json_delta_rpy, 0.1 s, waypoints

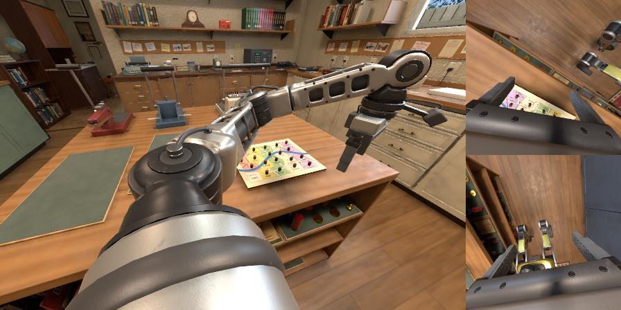R 306 -153 331, 0 0 -100, 0 -100 0, 110. L 473 306 162, 0 0 -100, -94 -34 0, 110. Base. Head 72 35. Camera 67 84 404, 25 78 -57, 95 -31 0

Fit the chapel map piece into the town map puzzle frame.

{"done": true}
